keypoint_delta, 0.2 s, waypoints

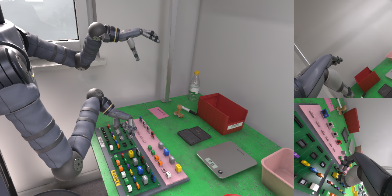R -74 577 733, 21 84 -50, 93 -1 37, 17, tips 14 31 124, 24 63 125, 6 63 125, -10 41 61, -22 40 56. L 8 229 902, 66 74 13, -73 67 -15, 96, tips 15 12 123, 21 -106 124, 4 -106 125, -13 -107 122, -28 -104 102. Base. Camera 1421, 1 46 89, 100 -3 0

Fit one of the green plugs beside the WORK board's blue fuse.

R592511504498501502491501497i501499499m500501499r500499505l501500502 L501500499498501501499503501 B500500500
